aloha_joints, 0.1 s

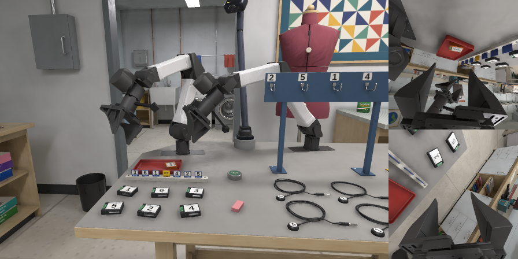R joints -47 -21 127 33 83 78, 328 -497 954, 53 -39 -75, 64 -39 66, 75. L joints 74 40 61 33 86 -5, 217 -263 913, 13 -70 -71, 98 18 1, 75. Camera 1100 -304 1152, -97 5 -23, 6 100 -1
[1.284, 0.701, 1.070, 0.584, 1.499, -0.082, 1.00, -0.825, -0.361, 2.218, 0.576, 1.448, 1.360, 1.00]

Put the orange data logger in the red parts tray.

[1.284, 0.637, 1.117, 0.603, 1.499, -0.082, 1.00, -0.825, -0.361, 2.218, 0.576, 1.448, 1.360, 1.00]
